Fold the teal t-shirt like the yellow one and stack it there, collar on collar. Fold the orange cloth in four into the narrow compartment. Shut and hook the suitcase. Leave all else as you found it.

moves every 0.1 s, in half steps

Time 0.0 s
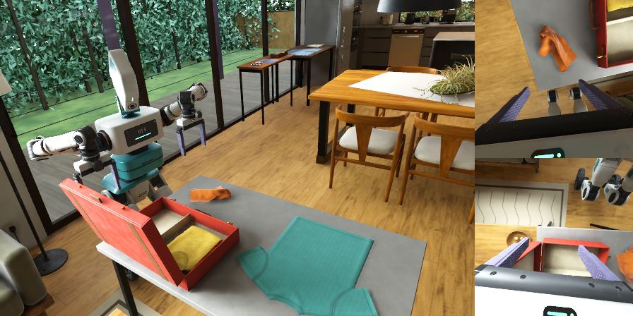C527 R349671528500600500564500577128e283626556 L433666617500600500436500423128e438612691

hold
L506490498498500497500
L514472496493500493500
L526450493487500487500
L537430491483500480500
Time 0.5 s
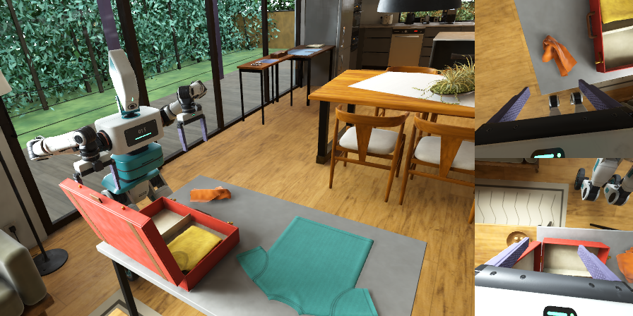C527 R349671528500600500564500577128e283626556 L437658616508599493436500423128e437609693

L543422489481500477500
L543418489481500477500
L543418489481500477500e481470522
L543418489481500477500e481470522
L543418489481500477500e484474520
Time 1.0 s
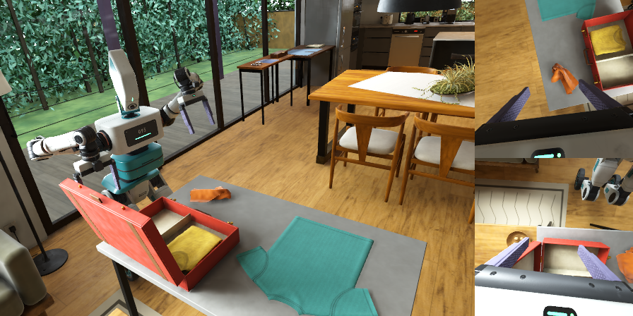C527 R349671528500600500564500577128e283626556 L449635613529592475436500423128e432601699

L543416489481500477500e486478518
L543416489481500477500e485482517
L543416489479500478500e486484516
L537428491483500480500
L526444493488500484500
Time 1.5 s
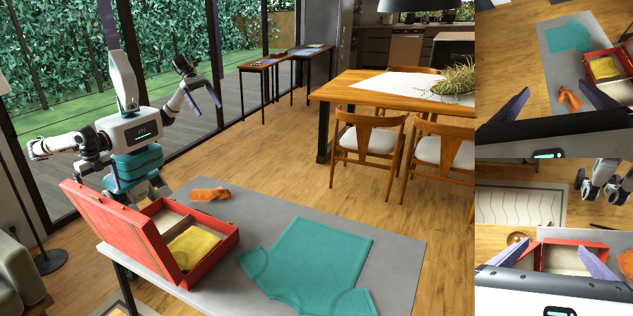C527 R349671528500600500564500577128e283626556 L460614611547579461436500423128e428596703

L516468495492500491500
L508488497
L503498501499498498500
hold
hold
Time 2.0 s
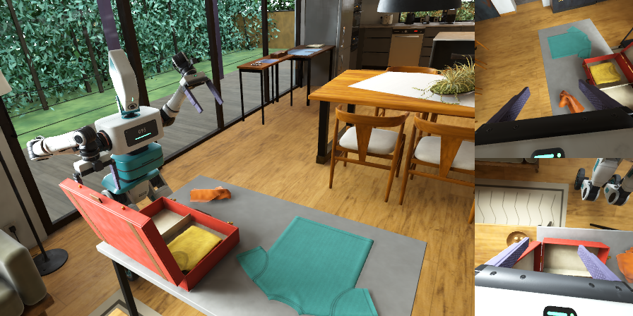C527 R349671528500600500564500577128e283626556 L462611610550577459436500423128e428596704

R505496508 L496508505501500502500
R517490523498500497500 L491518515503500505500
R530484540495500496500 L484532527507500507500
R541478554494500494500 L478544537509500511500
R548474562495500492500 L476550544510502512500
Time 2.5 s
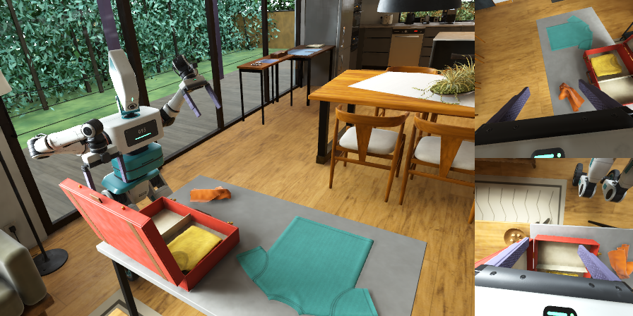C527 R356667538504600496564501577128e284624557 L458619617544582463436500423128e430597708

R550472565495500492500e515472509 L475550546510500512500
R549472566495500492500 L474550545510500512500
R548474565496500493500 L473550543511500514500
R548474562496500493500 L473550543513500513500e513508528
R549472563495500492500 L473550543513500513500e511508529
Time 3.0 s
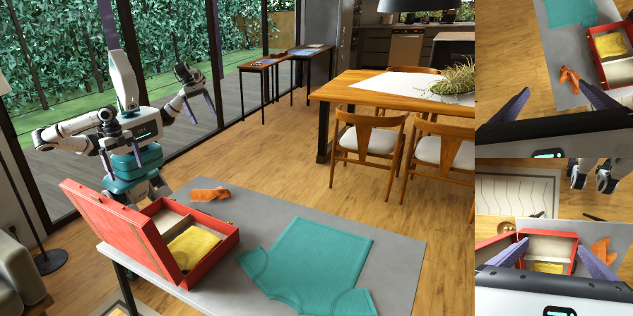C527 R369660556511599490564500576128e290616559 L450633629534590472436500423128e435600717

R548472565495500492500 L472550546510500512500
R549474566495498492500 L474550545510500512500
R549474563493498493500e535462523 L474550545511500514500
R549472563493500493500e536460527 L473550543511500514500
R542476556496500493500e534468524 L477542538510500512500
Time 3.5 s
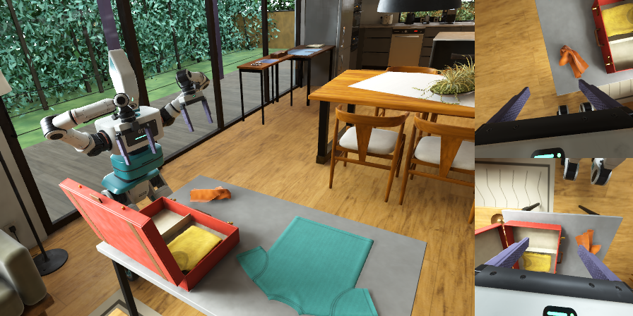C527 R383652575518597484564501577128e299606565 L442647641523595480436500423128e439605724

R531482542498500494500 L483532530508500509500
R518490524 L487520517
L494508506503500501500
hold
hold
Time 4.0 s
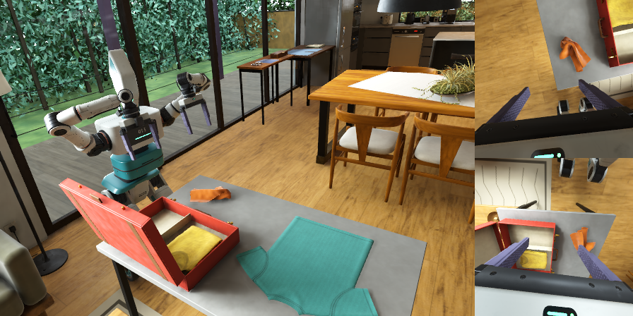C527 R386650579520597484564500577128e303603568 L440650644520597483436500423128e440607726

R500500500
B500500502
B500500508
B500500515
B500500523
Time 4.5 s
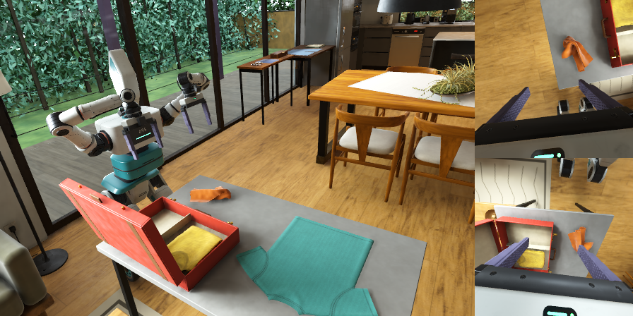C527 R389650581520597485562500579128e306603567 L441650648521597484438500421128e439606729

R503500501 L501500502 B500500530
B500500537
L501500502 B500500544
B500500550
B500500556
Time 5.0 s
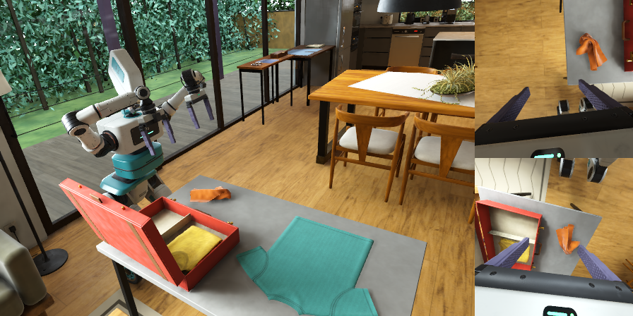C527 R405650592523597488548500588128e324603565 L445650667523597488452500412128e430607745

B500500561
B500500566
R501500502499498498500 L499500503 B500500570
B500500573
R500500500500500500500 B500500576
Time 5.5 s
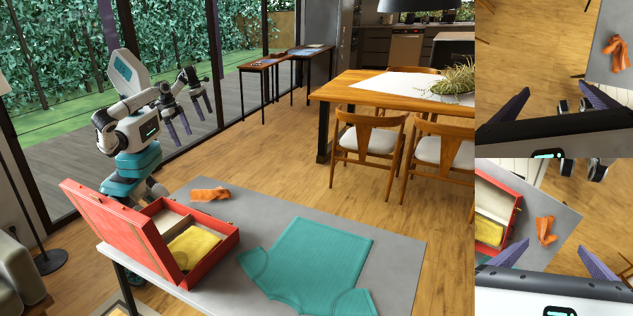C527 R426650615526597494522500598128e354603567 L445650698526597494477500403128e410607769

B500500579
R500500500 B500500581
B500500582
B500500581
B500500580
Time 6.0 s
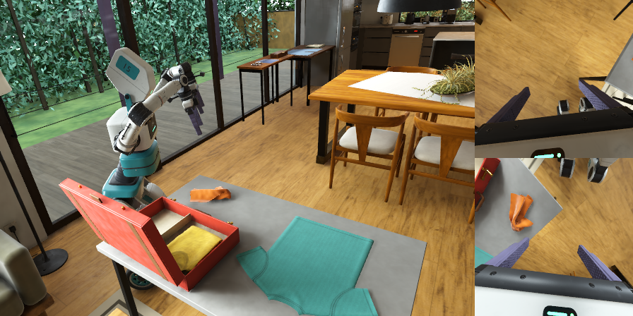C527 R442650648526597502491500600128e388603579 L434650732526597502509500400128e379607789

B500500580
B500500578
B500500575
B500500571
B500500568
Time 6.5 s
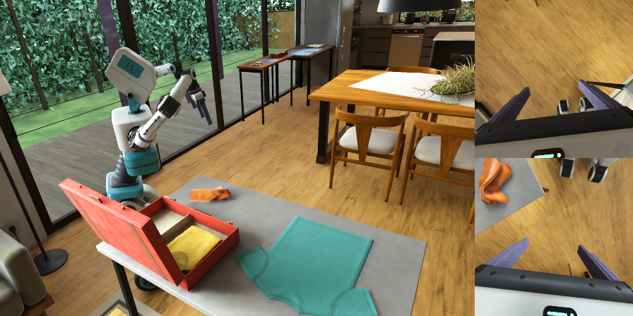C527 R446650681524597510463500593128e415603600 L414650760524596510537500407128e345607798

B500500563
B500500558
R499500498 L502500499 B500500553
B500500547
B500500540
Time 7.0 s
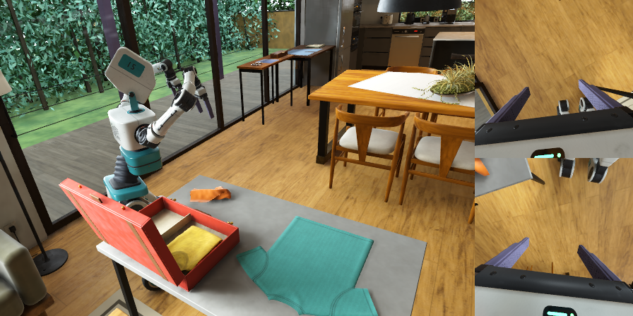C527 R443650705521597514444500583128e430603621 L396650775522597515555500417128e319607798

B500500533
B500500526
B500500518
R502500499 L502500499 B500500511
R501500497 B501500504
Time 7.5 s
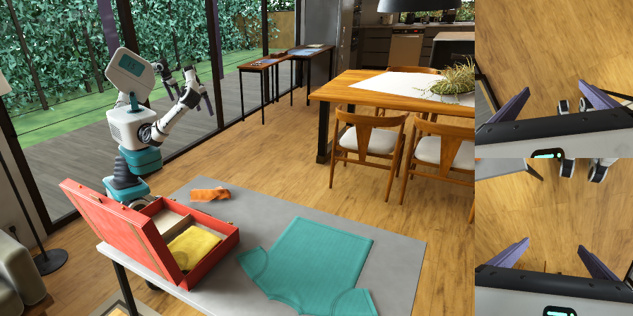C527 R441650713520597516438500578128e435603630 L389650780520597516562500421128e309607797

B506500500
B516500499
L503500501 B527500500
L504502502498500501500 B537500500
B546500500
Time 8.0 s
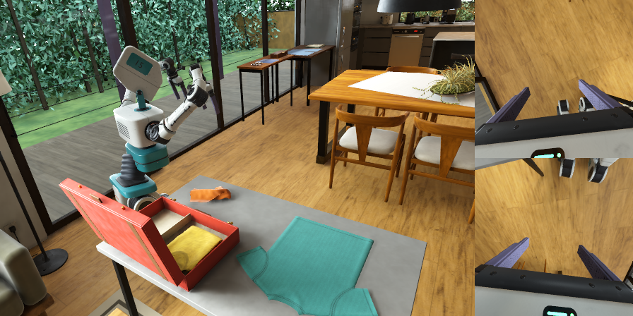C527 R452650721520597516438500579128e444603636 L400650788520597516562500421128e318607803

B553500500
B558500500
B562500500
L500500500 B565500500
B566500500
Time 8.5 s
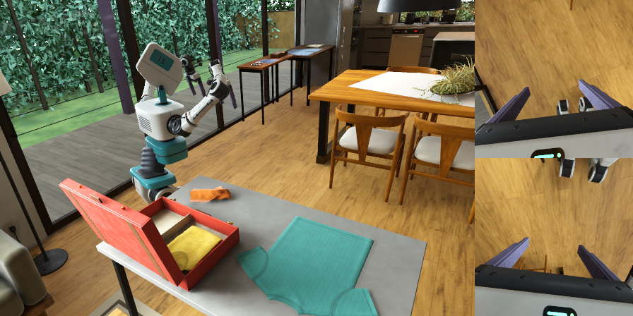C527 R479650742520597516438500579128e470603656 L427650809520597516562500421128e344607824

B565500500
B562500499
B557500499
B550500500
B543500500
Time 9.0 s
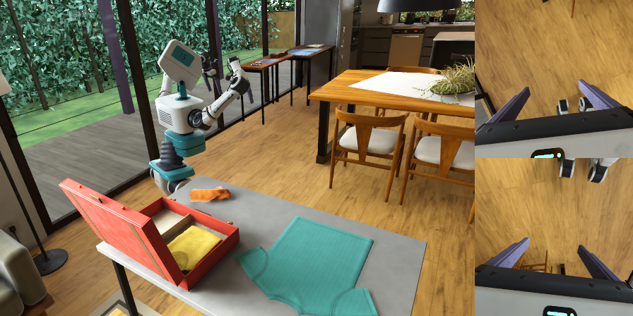C527 R504650762520597516438500579128e496603677 L452650829520597516561500421128e370607844

B535500500
B525500500
B514500500
B505500499
B504500496
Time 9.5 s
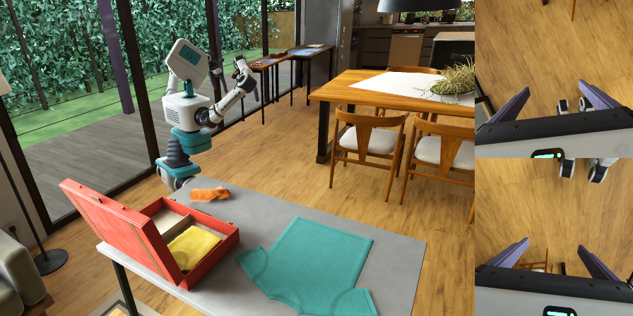C527 R512650767520597516438500579128e506603684 L460650834520597516561500421128e380607851

B509500490
B516500484
B522500478
R502500499 B528499472
L502500499 B534499466
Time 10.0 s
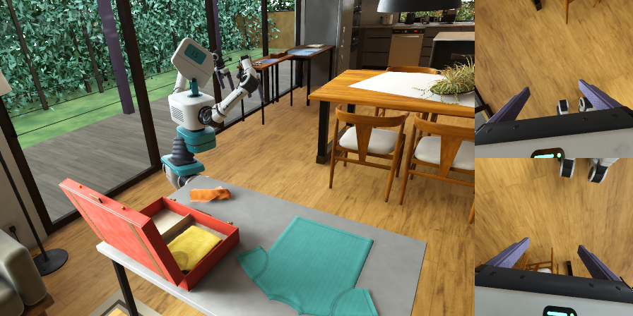C527 R523650764522597514445500584128e509603682 L477650836522597514555500416128e395607858

B539498460
B543498455
B548498450
B552498446
R502502499 L503502501 B556497442
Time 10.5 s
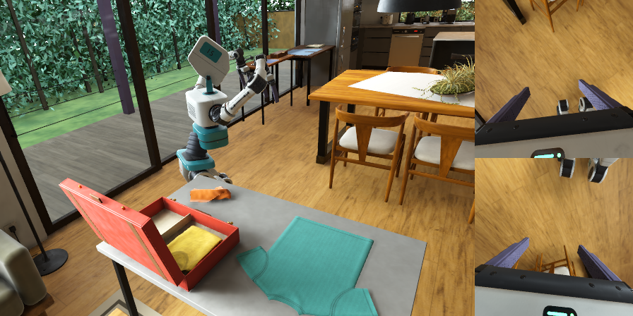C527 R549650755524597510462500592128e519604677 L517650834524597510538500407128e439607871

R501502497500502500500 B559496438
B563496435
R502500499 B566496432
L502500499 B568496430
B569495428
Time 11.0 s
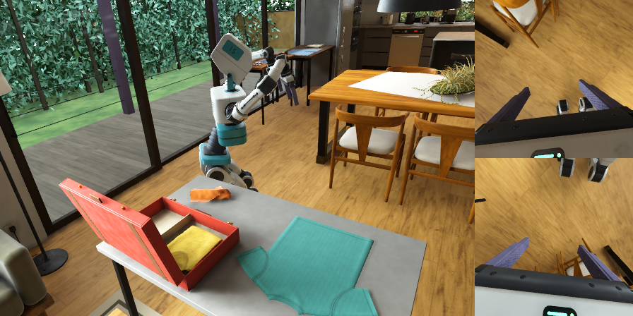C527 R580650734526597503488500599128e531604667 L570650819525597503512500401128e503607875

B570495426
B571495425
B572495426
B571495426
B570495426
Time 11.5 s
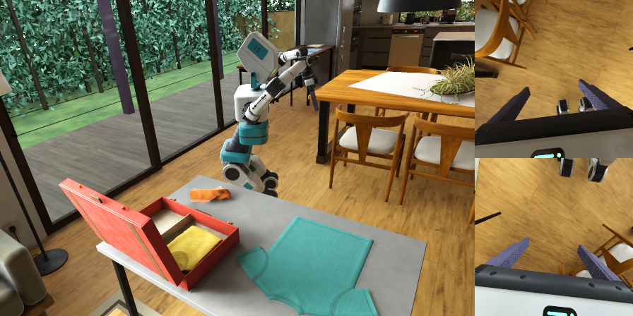C527 R607650702526597496517500599128e541604652 L622650786525597496484500401128e573607859

B569495428
B568496430
B566496432
B563496435
B559497438
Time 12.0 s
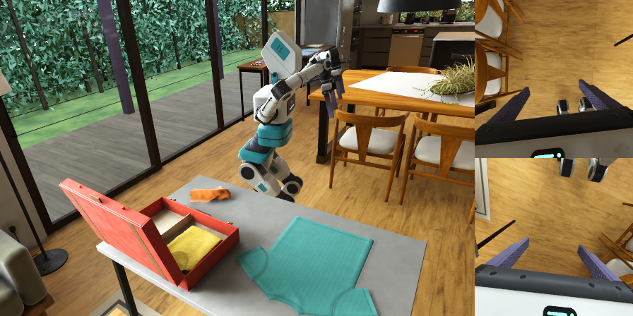C527 R623650668524597489542500591128e546604636 L659650745523597489458500409128e632607827

B556497442
B552497446
B548498450
B543498455
L499500503 B538499460
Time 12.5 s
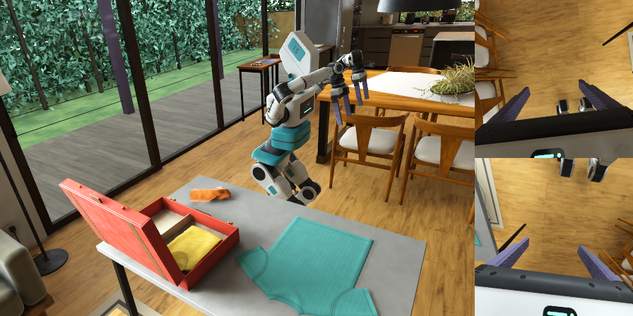C527 R629650640521597485559500581128e547604624 L679650709521597485441500419128e670607793

B533499466
R501500502 B527499472
B522499477
L499498503 B516500483
R501498502 B510500490
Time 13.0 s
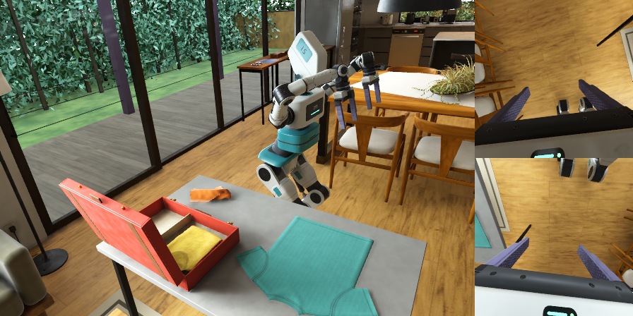C527 R629650627520597483566500575128e546604618 L686650691519597483434500425128e686607774

B504500496
B506500499
R498500501 B516500500
B529500500
B541500500
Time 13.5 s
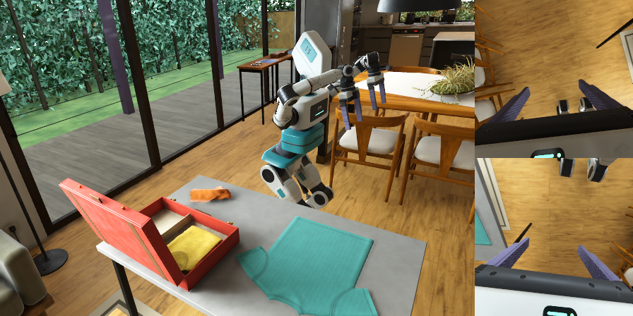C527 R636650621520596483567500575128e551603613 L692650684519597483434500425128e692607768

B550500499
B557500499
B561500499
B562500499
B561500499
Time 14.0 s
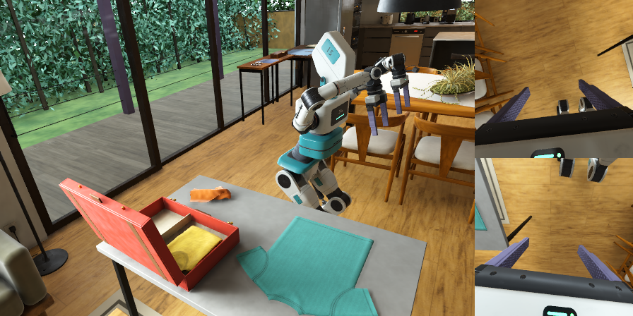C527 R660650599520597483567500574128e574603592 L717650662519597483434500425128e716607747

B557500500
B551500500
B542500499
R498498501500498500500 B532500499
B521500500
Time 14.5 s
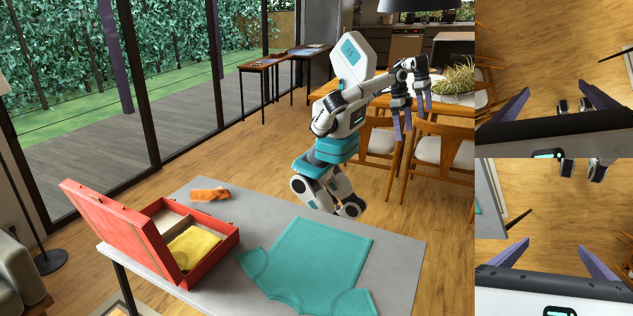C527 R678650583519597483566500575128e594603575 L735650646519597483433500425128e736607729

B509500500
B502500497
B503500491
B508500484
B512500477
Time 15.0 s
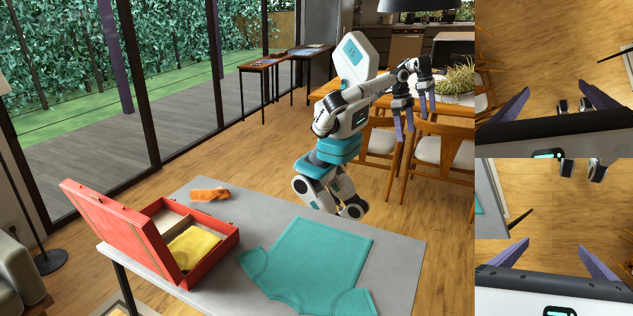C527 R677650579519597482569500572128e594604573 L736650640519597482431500428128e740607723

B516500471
R497500499 B519499465
B522499458
B525499452
L499500498 B528499447
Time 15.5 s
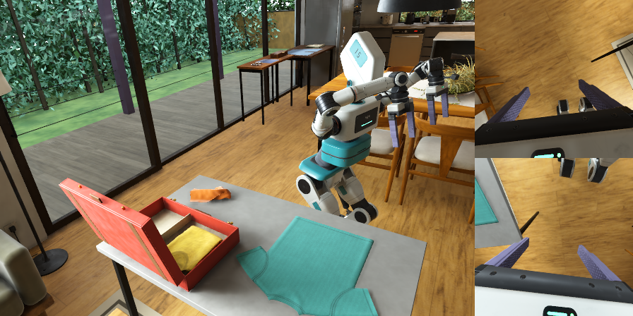C527 R667650564516597479579500561128e585604571 L735650615516597479420500440128e752607699

R500500500500502500500 B530499442
B533498437
B535498433
L499500498 B536497429
B538497426
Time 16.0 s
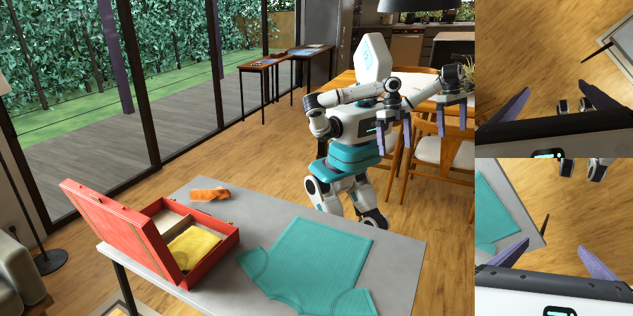C527 R647650543510597476593500538128e571604571 L726650575510597476408500462128e763607653

B540497423
B541497421
B541497420
B542497419
R498500501 B542497418
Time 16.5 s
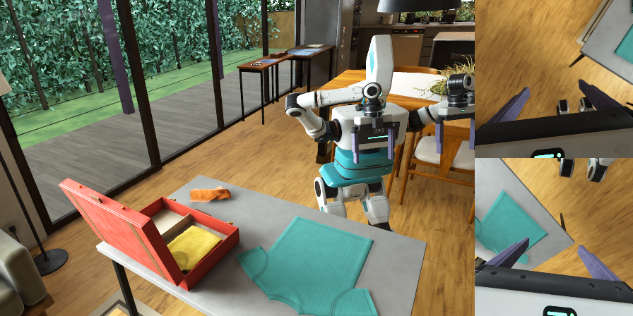C527 R618650526502597474600500507128e553604576 L702650532502597475400500492128e762607596

B542497417
B542497418
B542497420
B541497422
B539497424
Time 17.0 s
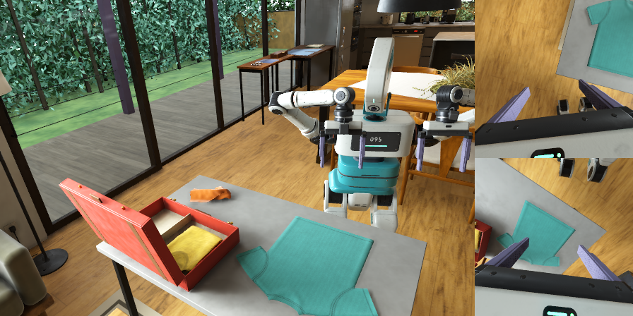C527 R583650518494597475597500476128e537604586 L666650498494597475403500523128e742607540

B537497427
B536498430
R500500500 B534498434
B532498438
B529498443
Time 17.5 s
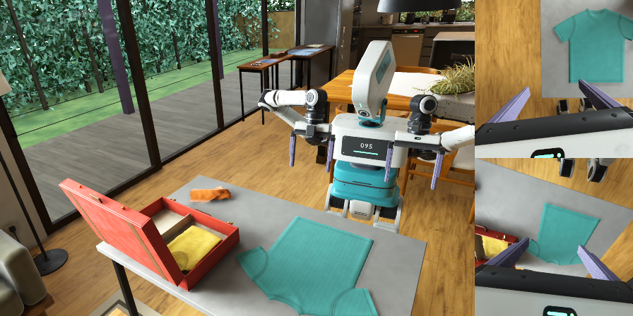C527 R554650521488597477588500452128e527604599 L629650480488597478412500547128e712607500

B527499449
B524499454
R502500499 B521499460
B517500466
B514500472
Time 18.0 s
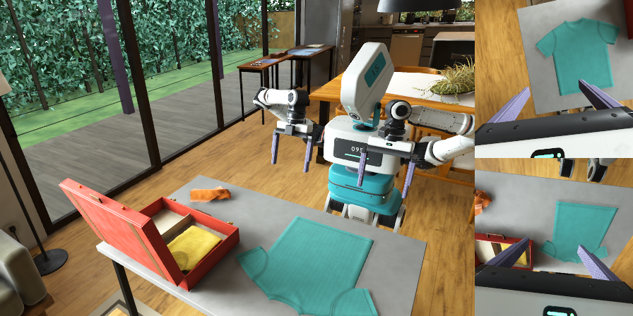C527 R538650526484597479579500439128e523604607 L605650474485597480421500561128e688607479

B511500479
L502500499 B507500486
R502500499 B504500493
hold
hold
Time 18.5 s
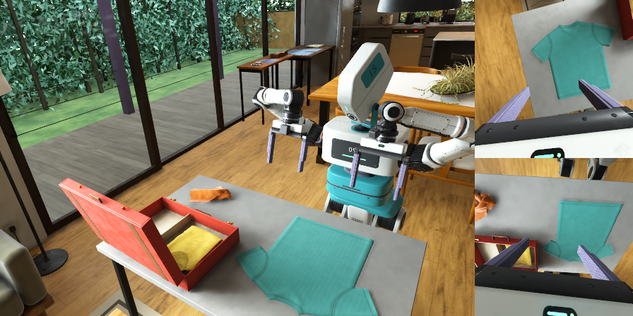C527 R534650527484597480577500436128e522604610 L599650473484597480423500564128e681607474

hold
hold
R499500498500498500500
hold
hold
hold
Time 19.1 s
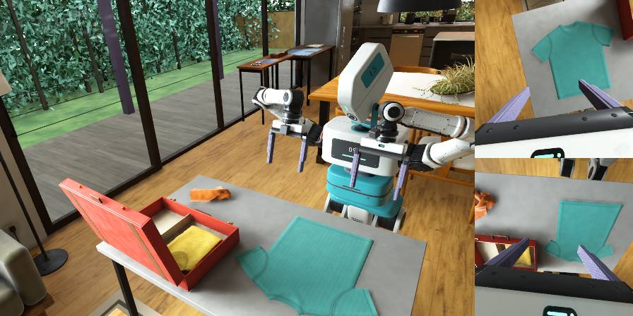C527 R534650527484597480577500437128e522604610 L599650473484597480423500564128e681607474

B504500504
B516500516
B529501528
R498504494 L498504494 B534501532
B528501526
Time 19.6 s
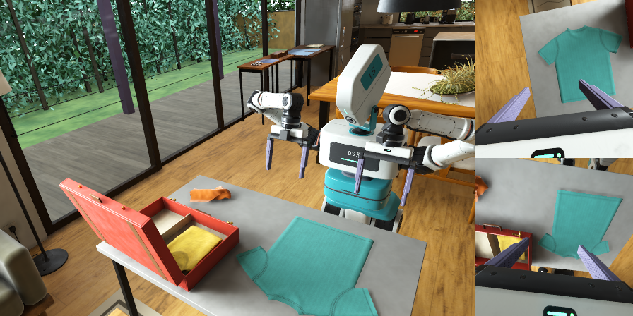C527 R532651511485597479582500442128e514604593 L601650462485597479419500558128e683607469

B513500513
hold
hold
hold
hold
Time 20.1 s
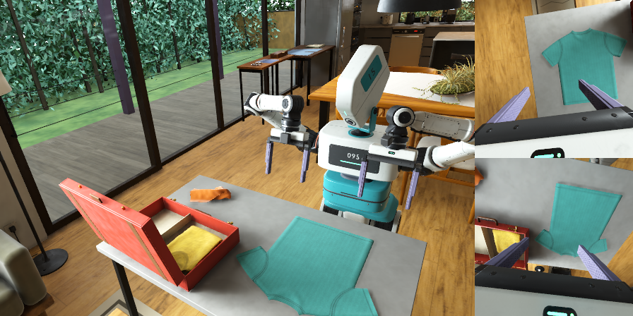C527 R532650507486597478583500444128e511604588 L602650459486597479417500556128e683607468

L498500501
hold
R498500501
hold
hold
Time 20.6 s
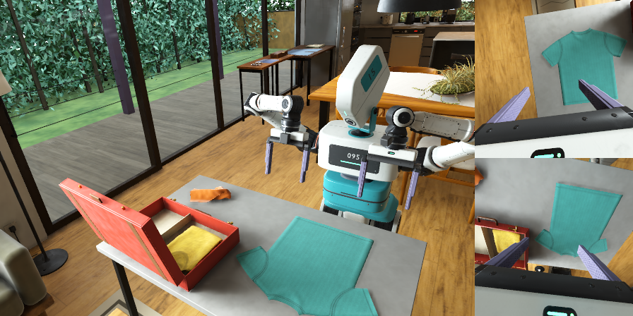C527 R531650507486597478583500444128e511604588 L601650459486597479417500556128e683607468

R515510498502500499460 L497510492500500500460
R533522493502500499460 L491524482502500499460
R551534487503500498460 L486538471503500498460
R563542487505500497500 L483546466503500498460
R569548485507500496460e519490459 L484550463503500498460
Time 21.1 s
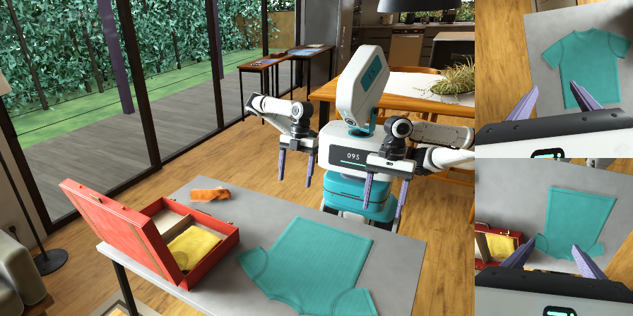C527 R542657505487597481583500444087e513603582 L599658453487597481417500556076e681610465

R570548484504500495460e523488457 L484548463503500498464
R571548486504500495469 L481548462
R570546487504500495500 L481550462502500499500
R569546485504500495500 L483550461503500498500
R569546485504500495500 L483548461503500498500
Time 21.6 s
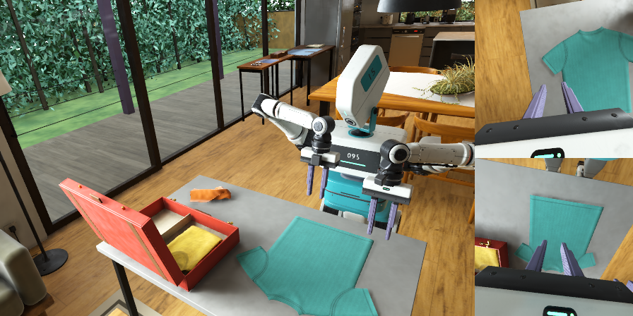C527 R561671501490598486583500444036e520601569 L594672443489598484417500556040e676617460

R569548485507500496500e535498447 L482548464e479516489
R570546484507500496500 L482548464502500499500e479516492
R570546484504500495500 L484548463503500498500e475520490
R569546485504498495500 L483550461
R569546485504500495500 L483550461502500499500
